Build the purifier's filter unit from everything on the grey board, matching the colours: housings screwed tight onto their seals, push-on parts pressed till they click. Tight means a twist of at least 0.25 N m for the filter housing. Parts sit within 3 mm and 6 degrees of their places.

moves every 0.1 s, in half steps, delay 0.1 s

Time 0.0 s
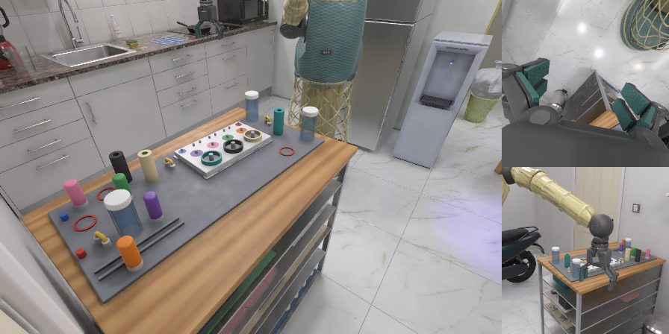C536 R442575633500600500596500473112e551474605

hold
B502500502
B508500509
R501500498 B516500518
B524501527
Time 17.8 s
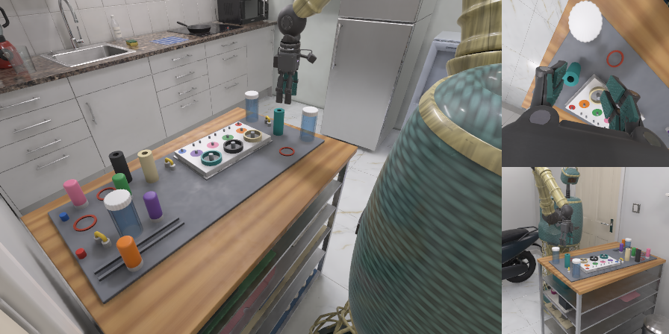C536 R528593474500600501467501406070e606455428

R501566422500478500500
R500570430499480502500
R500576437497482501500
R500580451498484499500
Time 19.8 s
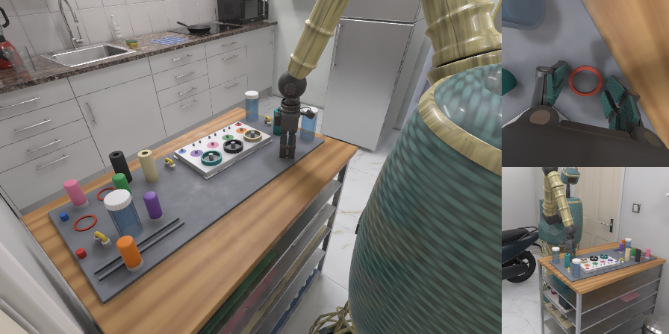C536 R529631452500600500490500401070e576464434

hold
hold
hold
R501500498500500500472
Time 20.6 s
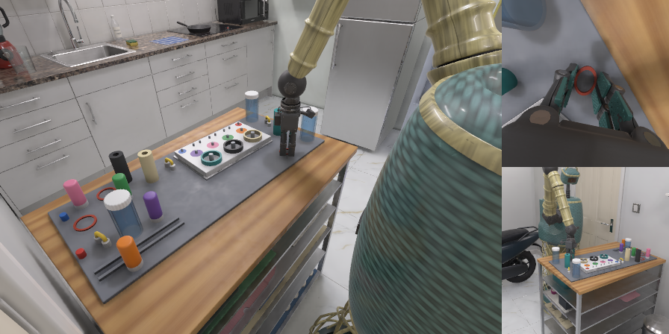C536 R529631452500600500490500401037e576464434

hold
R499488502e517496502
R494472504e532490498
R479452510500496500500e541486494
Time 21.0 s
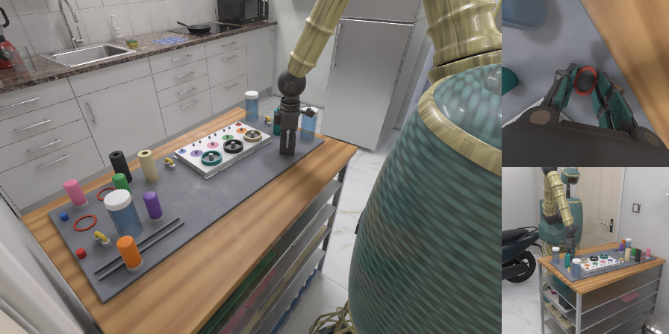C536 R528629452500600500490500401036e578464434

R480462508e529490497
R489484504500498500500e512496499
Re499500502
hold
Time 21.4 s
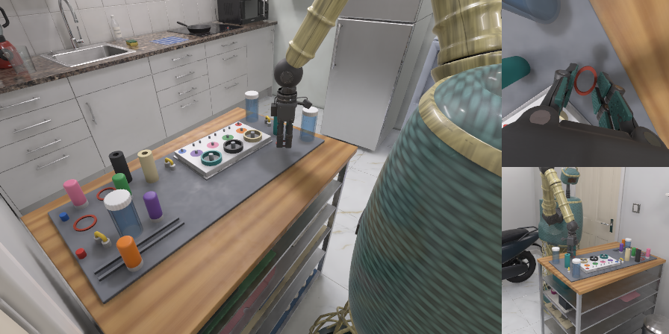C536 R525623453500600500492500400037e584462433

hold
R498488499
R492476503500498500500
R474466511500494500500
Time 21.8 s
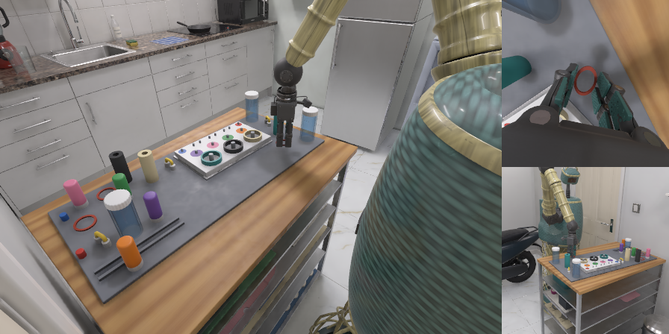C536 R525622454500600500492500400037e584461433

R454462519500488500500
R434464529500484500500
R421470536500480500500
R418480537500480500500
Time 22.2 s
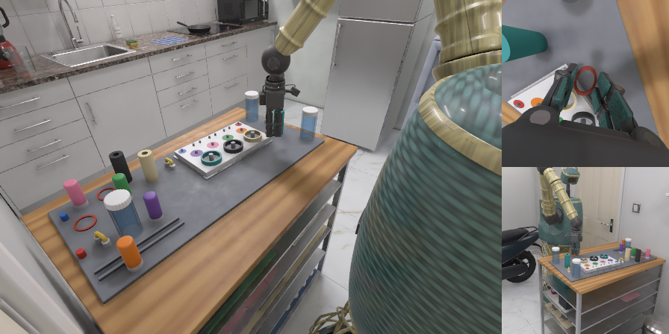C536 R514614459500600500502500400037e587462435

R425492533500482500500
R443508525500486500500
R461520516501490503500
R482524509e482520518
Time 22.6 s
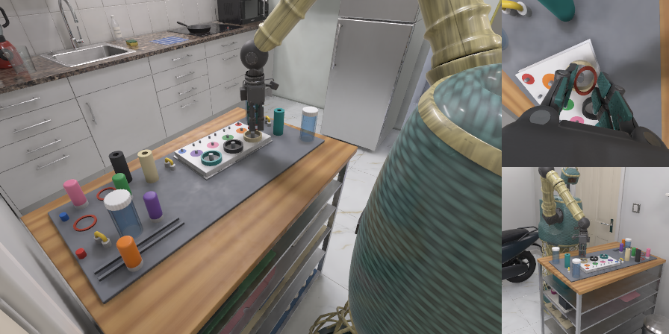C536 R500613465501600500513500401037e580468442

R495520502e489512512
R498512499e495506506
hold
R501500498
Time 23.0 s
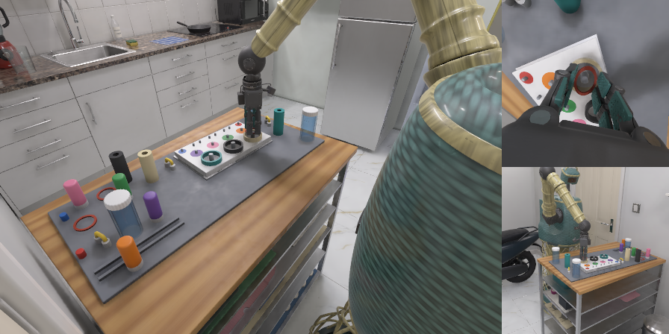C536 R498618466500600500515500401037e577471444

hold
hold
hold
R500502500
R499504502
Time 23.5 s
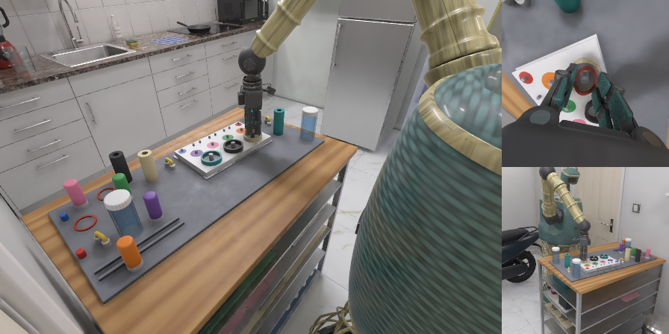C536 R498618466500600500515500401037e577471444

R499506502
R500506500500500500525
hold
hold
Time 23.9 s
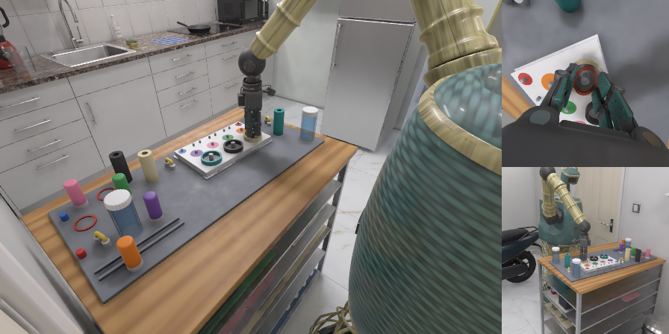C536 R498619466500600500515500401043e577472445

hold
hold
hold
R492488494500496500500
R482478486500494500500
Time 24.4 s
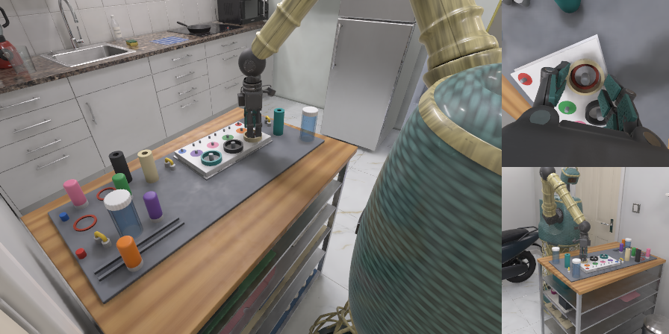C536 R498619466500600500515500401062e577472445

R464470473500488500500
R446468457501480498500
R430468444501474498500
R421470439500472500500
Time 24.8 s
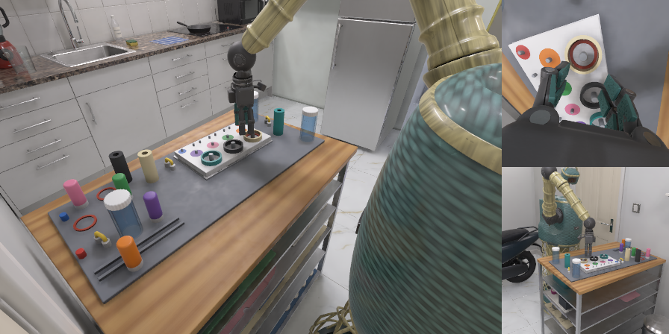C536 R489612459500600501527500404062e574470442

R417474438499472502500
R418476436499470502500
R416478435500470500500e454516490
R416480435500470500472e449518490
